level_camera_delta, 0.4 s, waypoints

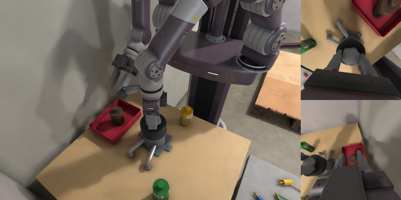R -157 444 512, -47 62 -63, -81 -1 59, 40. L -18 486 391, -1 100 1, 7 -1 100, 53. Base. Camera 625, -4 71 70, 100 5 0

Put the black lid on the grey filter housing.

R491500508501505501500 L501508500500500500490 B500500500
